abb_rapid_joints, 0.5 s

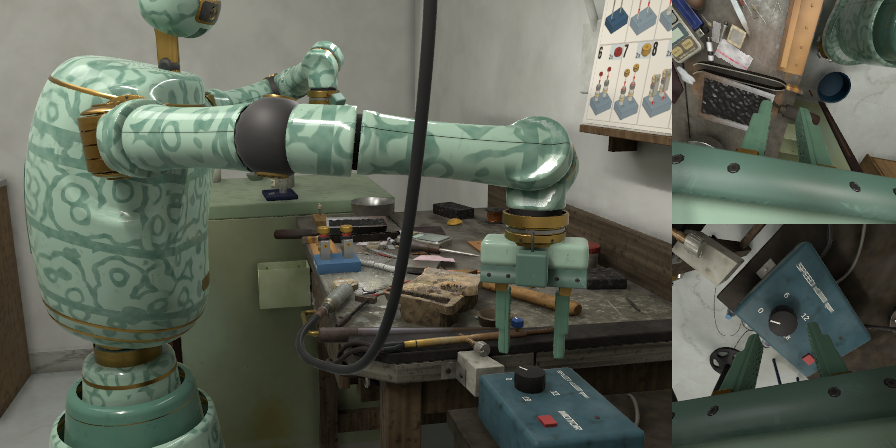R joints 109 44 -108 44 -110 100 -104, 635 -484 76, 0 -5 -100, 95 -32 1, 48. L joints 118 65 -82 132 -116 127 -57, 380 262 196, -1 1 -100, -99 -16 1, 26. Torso joints 218. Base. Camera 431 -1193 376, -2 98 -22, 100 1 -2
T_ROB_R: MoveAbsJ [109.5,43.8,-108.2,43.5,-110.4,100.4,-103.8], vmax, fine, tool0;
T_ROB_R: g_MoveTo 48.2;
T_ROB_L: MoveAbsJ [118.5,65.2,-82.2,132.0,-115.9,127.3,-56.7], vmax, fine, tool0;
T_ROB_L: g_MoveTo 26.4;
Set_torso [217.5];
Set_base [0.0,0.0,0.0];

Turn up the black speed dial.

T_ROB_R: MoveAbsJ [108.4,43.6,-107.4,42.8,-109.6,100.1,-102.1], vmax, fine, tool0;
T_ROB_L: MoveAbsJ [118.5,65.1,-82.2,132.0,-115.9,127.3,-56.7], vmax, fine, tool0;
T_ROB_L: g_MoveTo 26.9;
